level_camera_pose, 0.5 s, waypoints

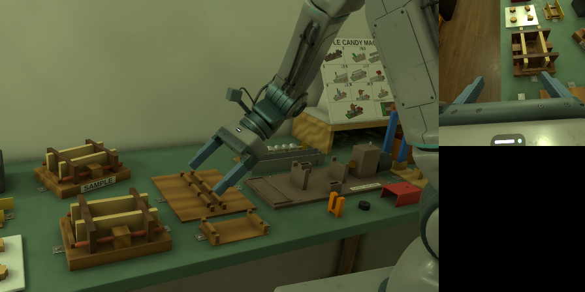R 2 352 742, -67 67 -32, -44 0 90, 110. Base. Camera 1377, 3 36 93, 100 -8 0
R501588436433567468456500590110 B500500500

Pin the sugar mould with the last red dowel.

done
